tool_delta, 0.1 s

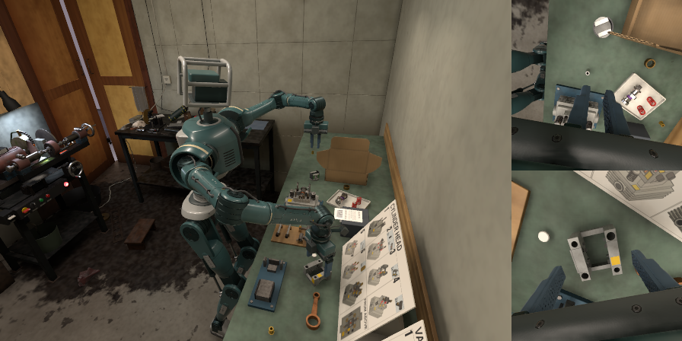R 176 813 716, -1 100 0, 43 1 -90, 93. L 260 631 1293, 0 100 -1, 96 0 -28, 20. Base. Camera 882, -3 51 86, 100 6 0

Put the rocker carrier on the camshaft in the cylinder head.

R501500511 L500500500 B500500500
